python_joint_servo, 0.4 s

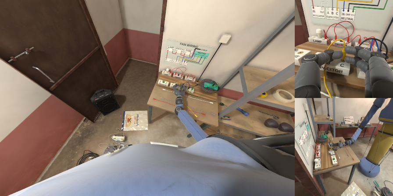R joints 0 24 -21 84 34 -6 114, 834 -444 851, 95 -29 -10, -28 -96 4, 3, tips 0 -14 159, 15 11 161, -15 13 161. Torso joints 933. Base. Camera 123 -12 1735, 53 -4 -84, -8 -100 0
arm.servo_j([-0.009, 0.416, -0.369, 1.468, 0.592, -0.112, 1.998])
arm.gripper.move(0.003)
arm.move_thumb(0.000, -0.014, 0.159)
arm.move_index(0.015, 0.011, 0.161)
arm.move_middle(-0.015, 0.013, 0.161)
torso.move(0.933)
base.move(0.000, 0.000, 0.000)

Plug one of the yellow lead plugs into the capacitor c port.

arm.servo_j([-0.007, 0.413, -0.369, 1.461, 0.592, -0.107, 2.000])
arm.gripper.move(0.000)
arm.move_thumb(0.000, -0.007, 0.155)
arm.move_index(0.015, 0.006, 0.158)
arm.move_middle(-0.015, 0.007, 0.158)
